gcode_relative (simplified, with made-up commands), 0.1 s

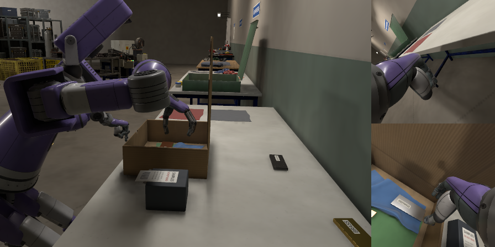R 470 -65 944, 1 0 -100, 97 -26 1, 64, tips 15 7 124, 21 87 126, 4 86 125, -13 87 122. L 275 476 752, 21 14 -97, -80 -55 -25, 0, tips 21 -44 80, 18 -48 125, 6 -44 75, -10 -40 66. Base. Camera 314 -1129 1251, 16 95 -25, 99 -17 1

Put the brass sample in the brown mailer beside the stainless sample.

T1 G91 G1 X-5.6 Y-16.5 Z2.6 A0.0 B0.0 C0.0 S64.0
